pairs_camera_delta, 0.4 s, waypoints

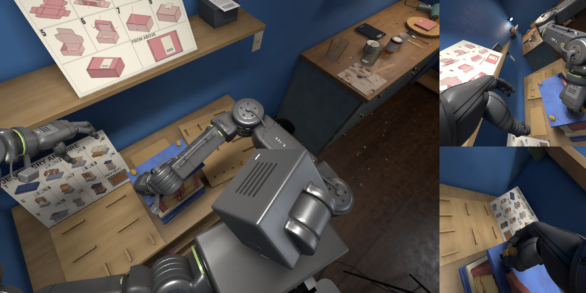R -243 160 743, -3 51 86, -94 -30 14, 11, tips 13 26 105, 20 49 105, 6 49 105, -9 36 47, -19 35 43. L -346 2 549, 5 39 92, -49 81 -32, 66, tips 13 0 105, 20 -78 106, 5 -79 105, -8 -33 55, -18 -33 50. Base. Camera 1069, 4 -53 -85

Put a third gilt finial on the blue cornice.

R: position x=-1 y=+3 z=+5 rotation rx=+2.5 ry=+0.2 rz=+0.0 grip=-11 thumb thumb_x=+1 thumb_y=+15 thumb_z=-5 index index_x=-1 index_y=-6 index_z=-2 middle middle_x=-1 middle_y=-10 middle_z=-5 ring ring_x=+0 ring_y=+0 ring_z=+0 little little_x=+0 little_y=+0 little_z=+0 | L: position x=+0 y=+0 z=+0 grip=+1 thumb thumb_x=+0 thumb_y=+0 thumb_z=+0 index index_x=+0 index_y=+0 index_z=+0 middle middle_x=+0 middle_y=+0 middle_z=+0 ring ring_x=+0 ring_y=+0 ring_z=+0 little little_x=+0 little_y=+0 little_z=+0 | base forward=+0 left=+0 turn_left=+0.0
